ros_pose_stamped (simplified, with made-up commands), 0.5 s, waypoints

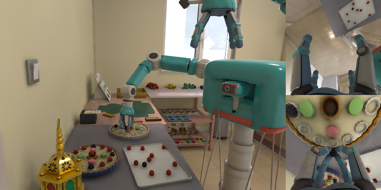R 501 -397 837, 8 7 -99, -7 100 6, 16, tips 0 -16 123, 16 0 123, 0 14 123, -15 0 123. L 523 220 1296, 0 0 -100, 0 -100 0, 126, tips 0 73 123, 73 0 123, 0 -73 123, -73 0 123. Base. Camera 952 605 1272, -47 -85 -21, -88 48 2
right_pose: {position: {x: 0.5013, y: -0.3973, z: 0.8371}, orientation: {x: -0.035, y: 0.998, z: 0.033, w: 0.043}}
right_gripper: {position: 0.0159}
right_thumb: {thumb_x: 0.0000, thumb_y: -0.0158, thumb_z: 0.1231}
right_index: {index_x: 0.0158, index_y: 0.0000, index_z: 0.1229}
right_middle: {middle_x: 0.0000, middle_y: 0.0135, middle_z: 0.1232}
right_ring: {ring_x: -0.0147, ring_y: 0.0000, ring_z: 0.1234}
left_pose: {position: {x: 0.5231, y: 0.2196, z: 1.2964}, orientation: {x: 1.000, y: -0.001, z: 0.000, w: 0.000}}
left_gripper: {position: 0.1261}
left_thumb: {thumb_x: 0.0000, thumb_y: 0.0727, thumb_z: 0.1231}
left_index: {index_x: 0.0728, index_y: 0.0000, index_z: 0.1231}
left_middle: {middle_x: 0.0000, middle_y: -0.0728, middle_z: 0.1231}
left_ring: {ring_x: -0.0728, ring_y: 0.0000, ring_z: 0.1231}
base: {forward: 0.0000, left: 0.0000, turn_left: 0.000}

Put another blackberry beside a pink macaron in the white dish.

right_pose: {position: {x: 0.5007, y: -0.4027, z: 0.8280}, orientation: {x: -0.035, y: 0.998, z: 0.032, w: 0.043}}
right_gripper: {position: 0.0007}
right_thumb: {thumb_x: 0.0000, thumb_y: -0.0108, thumb_z: 0.1212}
right_index: {index_x: 0.0107, index_y: 0.0000, index_z: 0.1203}
right_middle: {middle_x: 0.0010, middle_y: 0.0065, middle_z: 0.1203}
right_ring: {ring_x: -0.0098, ring_y: -0.0010, ring_z: 0.1214}
left_pose: {position: {x: 0.5232, y: 0.2196, z: 1.2963}, orientation: {x: 1.000, y: -0.001, z: 0.000, w: 0.000}}
